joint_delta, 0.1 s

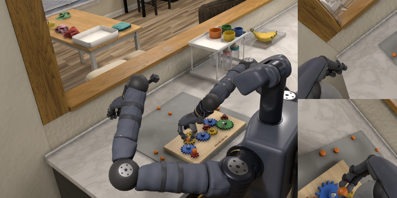R joints 93 46 -95 135 -127 78 -100, 438 -99 96, 0 0 -100, 97 24 0, 11, tips 15 31 124, 24 57 126, 6 57 126, -10 42 56, -22 41 51. L joints 103 43 -68 104 77 -95 51, 540 159 320, 0 0 -100, -99 13 0, 96, tips 15 12 123, 21 -106 124, 4 -106 125, -13 -107 122, -28 -104 102. Torso joints 720. Base. Camera -274 998 1109, 55 -66 -52, -80 -59 -10

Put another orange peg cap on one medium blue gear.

R493498496499490499504489t501511497i499495498m500494498r500500500l500500500 B500500500
